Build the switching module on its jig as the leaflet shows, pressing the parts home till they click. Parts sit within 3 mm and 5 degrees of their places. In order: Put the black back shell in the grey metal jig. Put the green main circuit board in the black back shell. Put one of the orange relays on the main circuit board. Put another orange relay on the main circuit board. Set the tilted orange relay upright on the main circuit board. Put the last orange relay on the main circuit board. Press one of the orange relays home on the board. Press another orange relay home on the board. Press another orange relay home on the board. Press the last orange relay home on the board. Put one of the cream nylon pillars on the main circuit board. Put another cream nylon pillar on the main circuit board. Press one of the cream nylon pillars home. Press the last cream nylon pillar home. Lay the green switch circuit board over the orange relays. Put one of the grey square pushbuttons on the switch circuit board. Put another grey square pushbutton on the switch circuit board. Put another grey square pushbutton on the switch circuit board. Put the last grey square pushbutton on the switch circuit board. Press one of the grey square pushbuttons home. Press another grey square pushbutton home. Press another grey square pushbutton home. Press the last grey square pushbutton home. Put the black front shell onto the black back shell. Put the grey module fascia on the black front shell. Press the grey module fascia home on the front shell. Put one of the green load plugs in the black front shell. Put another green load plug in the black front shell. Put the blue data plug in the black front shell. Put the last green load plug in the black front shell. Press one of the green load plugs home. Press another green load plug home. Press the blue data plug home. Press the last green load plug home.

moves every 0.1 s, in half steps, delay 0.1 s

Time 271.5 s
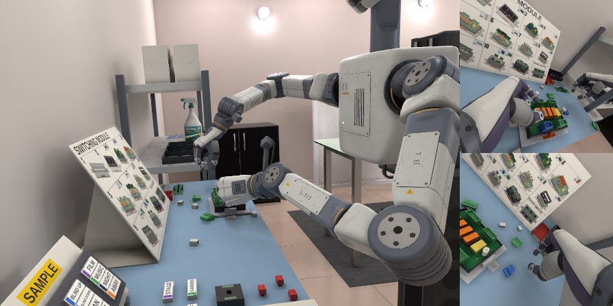C510 R474568537500600500407500463009t515530624i515564625m506544574r490540566l479539560e548500609 L493572484488537592599501513010t515471624i515436625m507456572r490459565l479460558e564566372

Lt497524500i505520493m499507500l502505501
Lt494532500i504521492m499507501r501506501l502504501
Lt494533498i501518492m500504503r501503502l501502501
Lt495530494i500511492l501501501
Lt497527490i500508493
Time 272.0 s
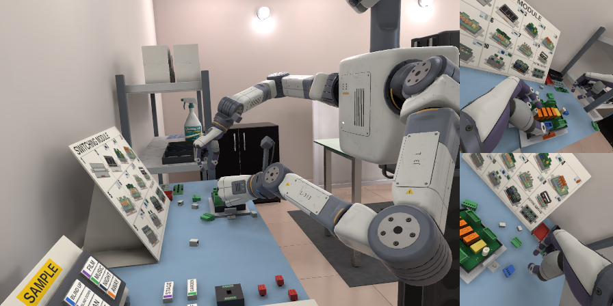C510 R474568537500600500407500463009t515530624i515564625m506544574r490540566l479539560e548500609 L493572484488537592599501513033t509510623i520459616m506465575r491467567l480466560e564566372

Lt498520490
Li500504494
Li499503495
Li500503494
Li500502494
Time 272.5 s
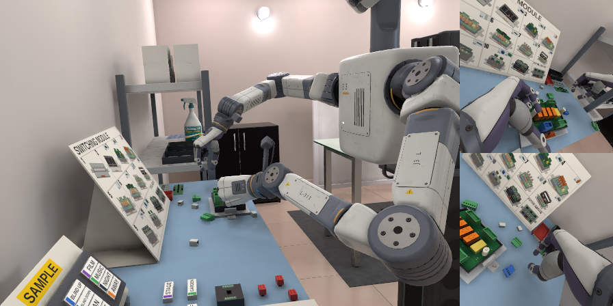C510 R474568537500600500407500463009t515530624i515564625m506544574r490540566l479539560e548500609 L493572484488537592599501513048t507529613i519467606m506465576r491467567l480466560e564566372

Li500502494
Li500502494
L500498500499502501500i500501494
L504488498486506504500i500501494
L507478498473512506500i500501494
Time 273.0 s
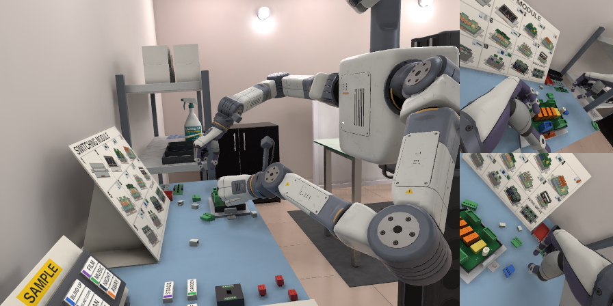C510 R474568537500600500407500463009t515530624i515564625m506544574r490540566l479539560e548500609 L494571484489541591599503511047t507529613i520469596m506465576r491467567l480466560e562564371

L511476497462518509500i500500494
L513484495457522509500i500500494
L513488495452524511500i500500494e437408486
L514490496452524511500i500499494e439410496
L515492498452524511500i500499494
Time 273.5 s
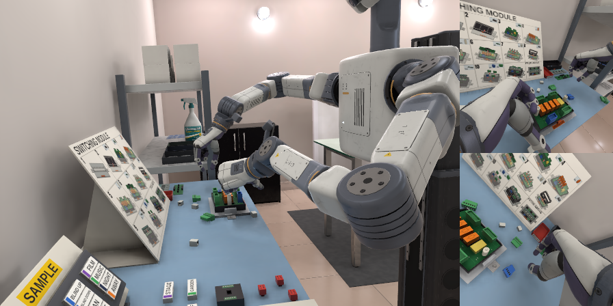C510 R474568537500600500407500463009t515530624i515564625m506544574r490540566l479539560e548500609 L497568482499571570599511489047t507529613i520470587m506465576r491467567l480466560e547543367

R500500500 L515496498451524509500i500499494
L515500498452524511500i500499494
L515504498454522509500i500498494
L514510499461520508500i500498495
L510514501468516506500
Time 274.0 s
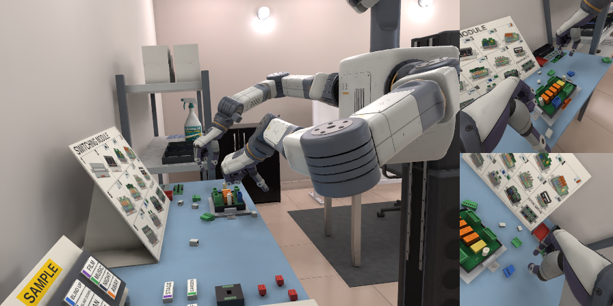C510 R474568537500600500407500463009t515530624i515564625m506544574r490540566l479539560e548500609 L501570480503594535593510465048t507529613i520467577m506465576r491467567l480466560e535528372

L506512500480510504500
hold
hold
hold
L493508529e484504523
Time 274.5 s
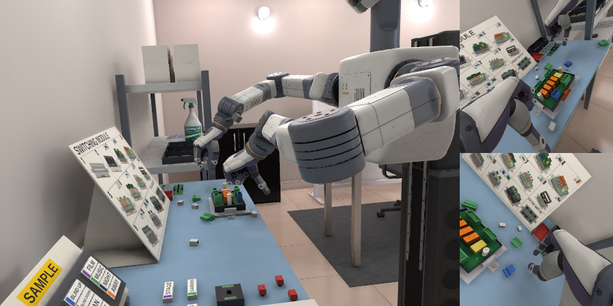C510 R474568537500600500407500463009t515530624i515564625m506544574r490540566l479539560e548500609 L502571480503596527591508460049t507529613i520467576m506465576r491467567l480466560e533526374

L487520553501498501500e473514551
L484532559
L487540547
L493538526
L498528509
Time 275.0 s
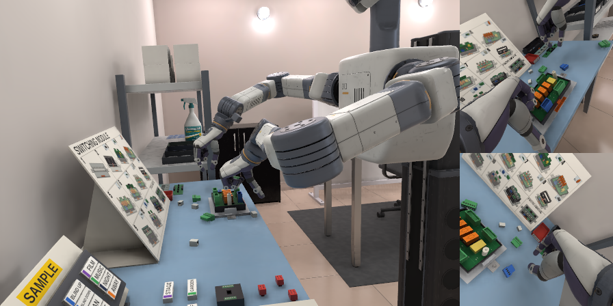C510 R474568537500600500407500463009t515530624i515564625m506544574r490540566l479539560e548500609 L499579492503596527592508461049t507529613i520467576m506465576r491467567l480466560e528531385

L501524499
L501522499
L501522496
L501524496m500500501r499500500
L503530494
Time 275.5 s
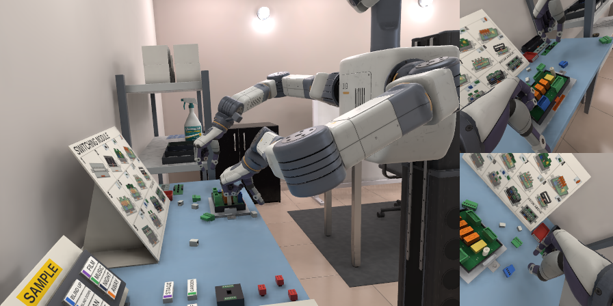C510 R475567537500600500407500463009t515530624i515564625m506544574r490540566l479539560e548500609 L499583492501596527591510461049t507529613i520467576m506465575r491467567l480466560e529534385

L501532496m499501503r498501500
hold
L503532494m500500505
Lm501499505
L501530496m502498505r500500499
L500518497m503497505r501499499e499498499
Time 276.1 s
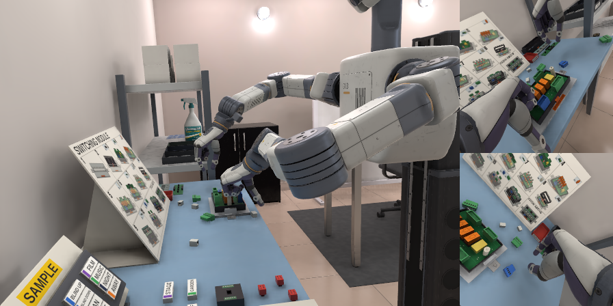C510 R475568537500600500407500463009t515530624i515564625m506544574r490540566l479539560e548500609 L499583491499596527591512461048t507529613i520467576m505467576r490468567l480466560e529535385

L500502500m502498503r502499499
L499490501501498493500
L496480507
L495472538r499500500
L495474574
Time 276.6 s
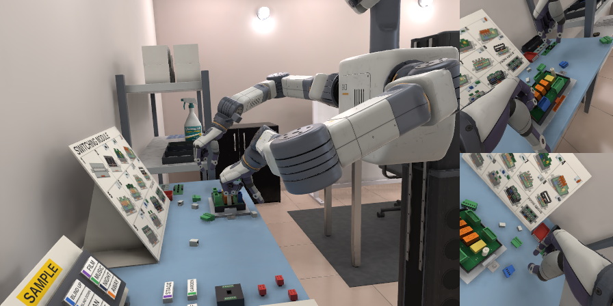C510 R474568537500600500407500463009t515530624i515564625m506544574r490540566l479539560e548501609 L498580493502596527592509462049t507529613i520467576m507465579r492467567l480466560e526532388

L492486595e468494589
L489496598
L488506594
L490512588
L494516557
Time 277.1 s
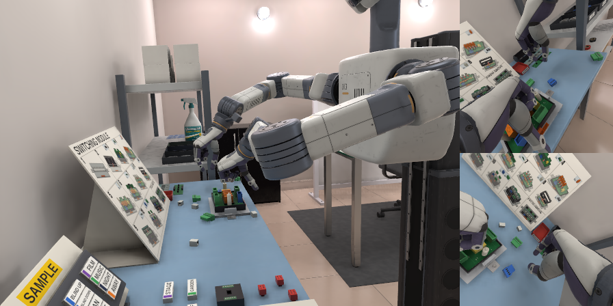C510 R474568537500600500407500463009t515530624i515564625m506544574r490540566l479539560e548500609 L495578516503596527592508461049t507529613i520467576m507465579r491467567l480466560e520533412

L498518523e500506521
L500520497
L500520494
L501522496
L501526496m500500501r500501501
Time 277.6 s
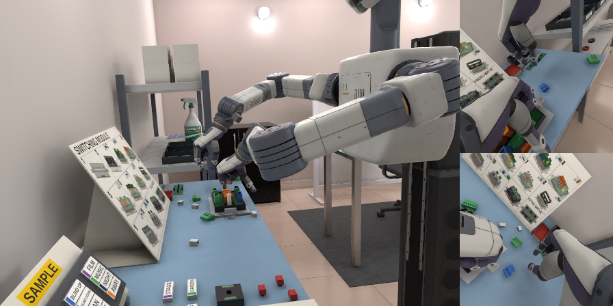C510 R474568537500600500407500463009t515530624i515564625m506544574r490540566l479539560e548500609 L495582521502596528592509461049t507529613i520467576m507465579r491467567l480466560e520535415

L501532493m500499502r499501501
L500534492
Lm501499503
Lm501499502r499501500
Lr499501499
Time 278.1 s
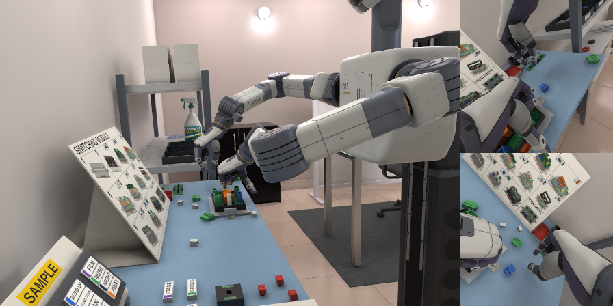C510 R475567537500600500407500463009t515530624i515564625m506544574r490540566l479539560e548500609 L495583521500596527591511461049t507529613i520467576m507465578r491467568l480466560e521536415

L500532494r499500498
L500518494
L500504497
L499492499
L498478496m500500501e495484493
L503458473e494472471
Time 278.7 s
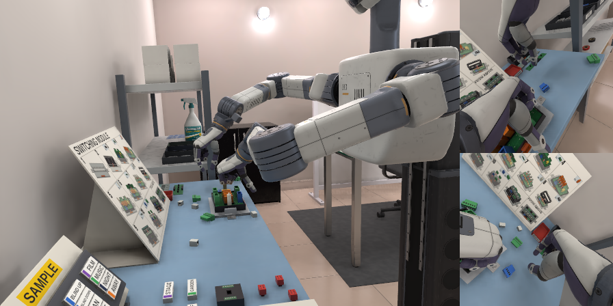C510 R474568537500600500407500463009t515530624i515564625m506544574r490540566l479539560e548501609 L495581521502596527592509461049t507529613i520466576m508464579r490467567l480466560e520534415

L510450447e497468446
L512464427
L513482414
L513494412
L514494413499502499500e525488412
